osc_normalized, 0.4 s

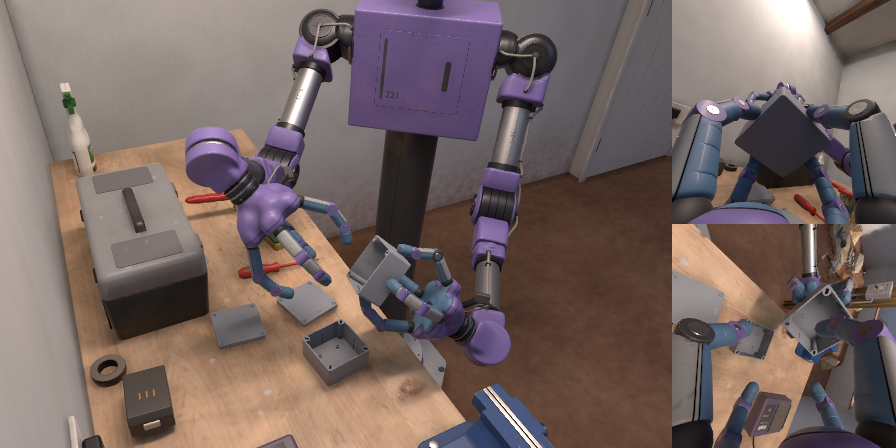R 669 -133 227, 3 69 -72, 85 36 39, 124, tips 0 -72 178, 71 0 178, 0 71 178, -72 0 179. L 644 -3 205, 7 -81 58, -49 49 73, 93, tips 0 55 178, 57 0 178, 0 -57 178, -56 0 178. Camera 1412 18 887, -79 -12 -60, -19 98 4

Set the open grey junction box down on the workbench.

[-0.099, 0.411, 0.080, 0.252, 0.131, 0.077, -0.27, 0.000, 0.000, 0.000, 0.000, 0.000, 0.000, 0.000, 0.000, 0.000, 0.000, 0.000, 0.000, 0.000, 0.000, 0.000, 0.000, 0.000, 0.000, 0.20, 0.000, 0.000, 0.000, 0.000, 0.000, 0.000, 0.000, 0.000, 0.000, 0.000, 0.000, 0.000]
